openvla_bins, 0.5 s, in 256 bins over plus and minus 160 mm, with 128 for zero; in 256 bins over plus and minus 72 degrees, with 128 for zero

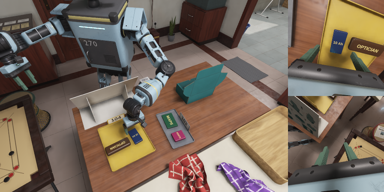R -571 -58 799, 24 78 57, -24 62 -75, 50. L -55 194 960, 2 68 73, -86 39 -33, 100. Base. Camera 916, -2 -69 -73

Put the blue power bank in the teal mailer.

128 128 128 128 128 128 115 125 133 124 128 128 127 231 128 128 128
